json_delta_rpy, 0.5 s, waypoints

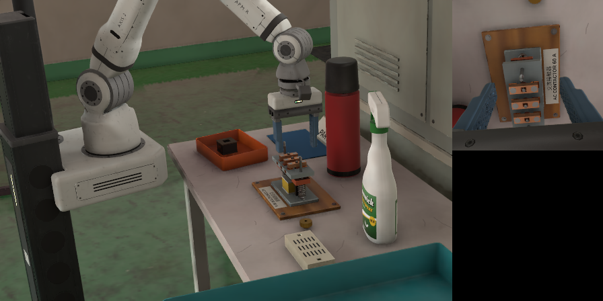R 353 -426 954, -1 0 -100, -98 21 1, 70. Camera -471 -1783 1553, 40 84 -36, 89 -46 -8

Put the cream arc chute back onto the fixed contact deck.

{"arm": {"position": {"x": -93.1, "y": -177.5, "z": -54.4}, "rotation": {"roll": 0.1, "pitch": 0.1, "yaw": 0.0}}}
